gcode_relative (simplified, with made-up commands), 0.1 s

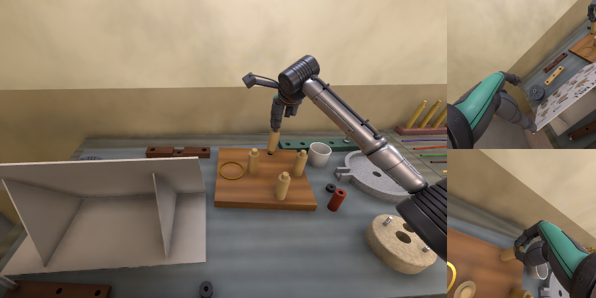R 680 -206 146, 3 -2 -100, 96 -26 3, 7, tips 15 35 124, 23 54 125, 6 59 125, -10 43 56, -22 42 51. L 442 350 414, 0 0 -100, -99 17 0, 96, tips 15 12 123, 24 -105 124, 6 -106 125, -10 -40 66, -21 -39 60. Base. Head -4 29. Camera 162 -6 474, 78 -6 -62, -7 -100 1

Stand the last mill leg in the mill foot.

T1 G91 G1 X0.1 Y1.0 Z-0.1 A-0.7 B-0.8 C0.0 S0.0
